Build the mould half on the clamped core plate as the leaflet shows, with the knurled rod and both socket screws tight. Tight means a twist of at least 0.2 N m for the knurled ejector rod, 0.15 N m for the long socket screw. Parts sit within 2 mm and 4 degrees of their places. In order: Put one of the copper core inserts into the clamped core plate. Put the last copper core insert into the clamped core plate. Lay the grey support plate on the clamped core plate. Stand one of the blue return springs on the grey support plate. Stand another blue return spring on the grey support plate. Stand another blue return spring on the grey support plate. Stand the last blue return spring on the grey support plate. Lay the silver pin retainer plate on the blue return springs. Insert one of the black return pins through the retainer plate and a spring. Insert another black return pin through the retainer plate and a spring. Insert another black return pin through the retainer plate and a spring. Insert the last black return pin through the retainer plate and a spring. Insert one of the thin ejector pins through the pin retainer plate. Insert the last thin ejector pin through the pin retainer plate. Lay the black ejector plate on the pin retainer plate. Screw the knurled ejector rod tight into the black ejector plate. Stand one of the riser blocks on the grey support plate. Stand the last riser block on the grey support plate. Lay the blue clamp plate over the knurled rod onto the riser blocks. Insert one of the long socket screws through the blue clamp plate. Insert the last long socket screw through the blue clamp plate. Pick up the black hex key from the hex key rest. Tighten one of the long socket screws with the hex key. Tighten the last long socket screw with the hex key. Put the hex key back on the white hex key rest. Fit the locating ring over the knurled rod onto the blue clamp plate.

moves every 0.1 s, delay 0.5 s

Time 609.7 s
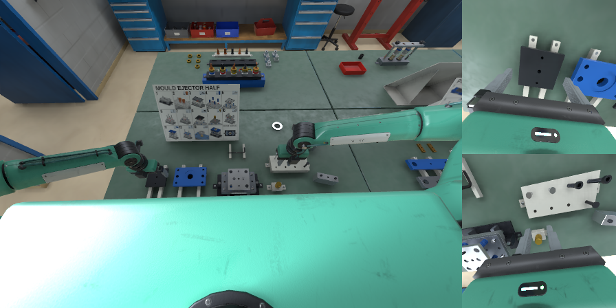C561 R567660329499600500600501501033e645560303 L411676322501600500600499502110e347575271 E498561

R513501502
R507500501
R504499500
hold
hold
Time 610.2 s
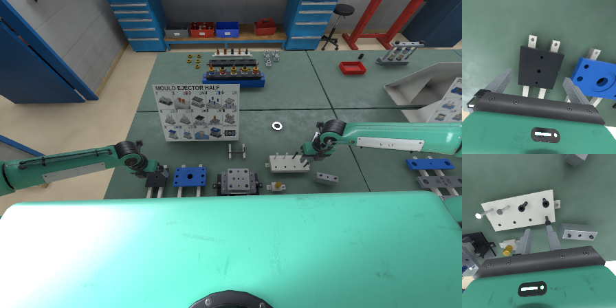C561 R593663334500600500600500501033e655558286 L410676323500600500600500502110e347575271 E498561

hold
hold
hold
R498499499
hold
